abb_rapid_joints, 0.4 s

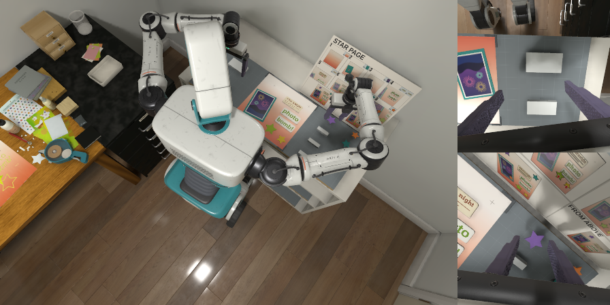R joints 103 51 -115 80 -79 77 1, 526 -359 66, -1 0 -100, 43 -90 0, 59. L joints 96 41 -86 104 96 -96 67, 444 168 151, 0 0 -100, -4 100 0, 128. Torso joints 324. Base. Camera -201 -217 1152, 27 16 -95, 53 -85 1
T_ROB_R: MoveAbsJ [102.9,51.1,-114.7,80.2,-79.1,77.5,0.6], vmax, fine, tool0;
T_ROB_R: g_MoveTo 59.1;
T_ROB_L: MoveAbsJ [95.7,40.5,-86.0,104.4,96.1,-96.4,66.9], vmax, fine, tool0;
T_ROB_L: g_MoveTo 128.0;
Set_torso [324.2];
Set_base [0.0,0.0,0.0];

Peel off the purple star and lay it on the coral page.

T_ROB_R: MoveAbsJ [102.2,51.2,-114.9,80.6,-79.9,76.4,0.9], vmax, fine, tool0;
T_ROB_L: MoveAbsJ [95.7,40.5,-86.0,104.3,96.1,-96.5,66.9], vmax, fine, tool0;
